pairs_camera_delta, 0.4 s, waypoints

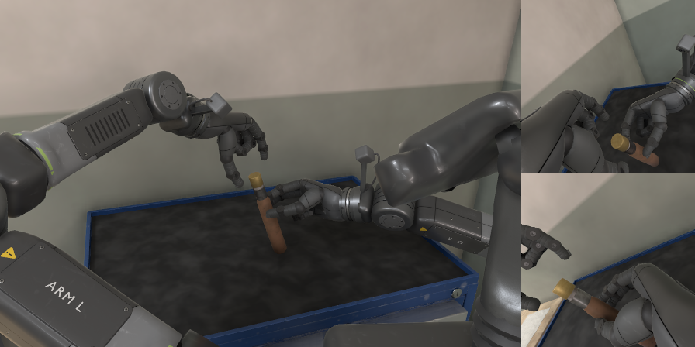R 18 65 818, -94 34 -8, -22 -40 89, 19, tips 15 30 124, 24 64 125, 7 65 125, -10 43 56, -22 42 51. L -17 -13 773, 35 80 49, -53 60 -60, 43, tips 15 -7 124, 15 -87 126, 6 -43 74, -10 -40 66, -21 -39 60. Camera 494, 1 -91 -41

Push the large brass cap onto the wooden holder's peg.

R: position x=-1 y=+0 z=+0 grip=-15 thumb thumb_x=+2 thumb_y=+26 thumb_z=-10 index index_x=-2 index_y=-14 index_z=-5 middle middle_x=-1 middle_y=-13 middle_z=-6 ring ring_x=+0 ring_y=+0 ring_z=+0 little little_x=+1 little_y=-1 little_z=+1 | L: position x=+5 y=+15 z=+7 rotation rx=-2.6 ry=-0.8 rz=+3.5 grip=-24 thumb thumb_x=+0 thumb_y=-16 thumb_z=+0 index index_x=+0 index_y=+16 index_z=+0 middle middle_x=+0 middle_y=+0 middle_z=+0 ring ring_x=+0 ring_y=+1 ring_z=+1 little little_x=+0 little_y=+0 little_z=+0
